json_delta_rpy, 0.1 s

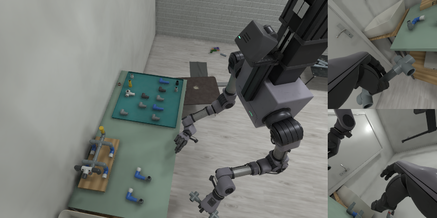R 411 -4 137, 75 62 -23, 8 26 96, 73, tips 15 3 125, 25 91 126, 5 91 126, -11 40 66, -27 38 59. L 347 339 101, 0 0 -100, -88 -47 0, 15, tips 16 -31 124, 22 -61 125, 5 -60 125, -12 -43 56, -28 -40 50. Base. Camera 669 530 1428, -16 -55 -82, -97 24 3

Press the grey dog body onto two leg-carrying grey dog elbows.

{"left": {"position": {"x": 5.8, "y": -4.1, "z": -0.1}, "rotation": {"roll": -2.1, "pitch": -0.5, "yaw": 1.6}, "grip": 0.00}}
